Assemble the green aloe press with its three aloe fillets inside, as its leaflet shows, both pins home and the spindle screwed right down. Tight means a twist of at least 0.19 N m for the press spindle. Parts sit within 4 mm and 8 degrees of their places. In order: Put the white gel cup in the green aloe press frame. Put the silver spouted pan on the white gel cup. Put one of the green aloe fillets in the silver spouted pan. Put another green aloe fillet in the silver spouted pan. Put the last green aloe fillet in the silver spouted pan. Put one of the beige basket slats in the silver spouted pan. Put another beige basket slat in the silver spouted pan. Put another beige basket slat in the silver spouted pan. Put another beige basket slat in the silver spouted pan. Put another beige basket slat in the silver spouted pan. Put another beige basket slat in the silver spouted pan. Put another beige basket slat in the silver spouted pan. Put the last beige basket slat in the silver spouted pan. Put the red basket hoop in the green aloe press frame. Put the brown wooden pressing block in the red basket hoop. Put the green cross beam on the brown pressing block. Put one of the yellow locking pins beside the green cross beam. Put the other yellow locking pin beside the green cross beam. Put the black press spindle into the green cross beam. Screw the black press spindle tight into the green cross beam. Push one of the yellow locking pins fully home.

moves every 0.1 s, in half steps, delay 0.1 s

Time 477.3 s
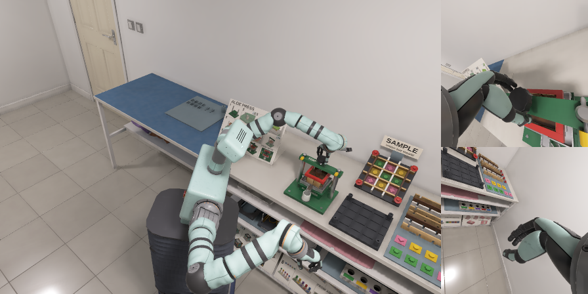C537 R580730390500600500600500493018t513524605i520554605m505554605e493718372 L642748555501600499512499401062t512498604i520423605m505423605e578693565

hold
L498498501
hold
hold
L497498503500498500500t500498500i500501500m501501500
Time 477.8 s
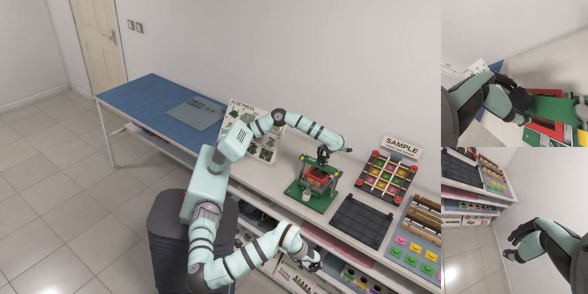C537 R580730389500600500600500493018t513524605i520554605m505554605e493718372 L642748554501600499512499401062t512498604i520423605m505423605e578693565

Lt500493500i500507500m501507500
Lt500487500i500512500m500512500
Lt500492500i501508500m500509500
Lt501491500i500503500m500504500
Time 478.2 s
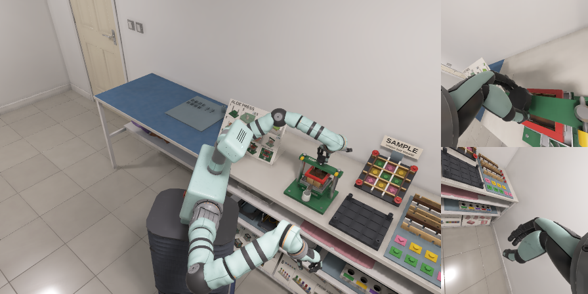C537 R580730389500600500600500493018t513524605i520554605m505554605e493718372 L642748554501600500513499401047t512491604i520431605m505431606e578693565

Lt501482497i499507499m500507498
L498498501500502500500t502472494i499512499m500512497
L499498502500532500500i499513498
L497498505500574500500t502471493i499516498m499516496
L497498505500598500500
